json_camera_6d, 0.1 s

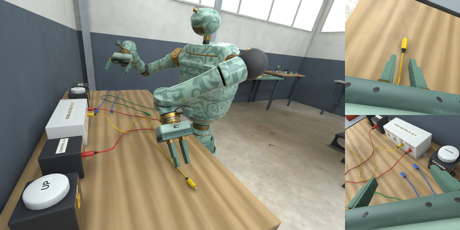R -317 -255 893, -19 84 -51, -98 -16 10, 110. L 30 144 489, 27 94 -23, -85 12 -50, 26. Base. Camera 369, 10 -91 -40
{"right": {"position": [-0.317, -0.255, 0.893], "rotation": [-0.006, -0.525, -0.851, -0.982, -0.158, 0.105], "gripper": 0.110}, "left": {"position": [0.030, 0.144, 0.489], "rotation": [0.444, -0.331, -0.833, -0.855, 0.123, -0.505], "gripper": 0.026}, "base": [0.000, 0.000, 0.000]}

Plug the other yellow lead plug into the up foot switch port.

{"right": {"position": [-0.317, -0.255, 0.893], "rotation": [-0.006, -0.525, -0.851, -0.982, -0.158, 0.105], "gripper": 0.110}, "left": {"position": [0.036, 0.153, 0.479], "rotation": [0.443, -0.331, -0.833, -0.855, 0.123, -0.504], "gripper": 0.026}, "base": [0.000, 0.000, 0.000]}
